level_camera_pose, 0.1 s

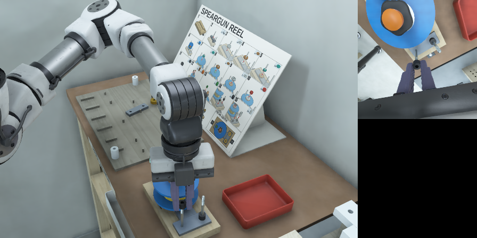R 7 542 478, 2 99 -11, 99 -1 12, 14. Base. Camera 1503, 0 58 81, 100 0 0
R502635369502599489599499512014 B500500500

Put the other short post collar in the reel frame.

R502638370502599489599499512000
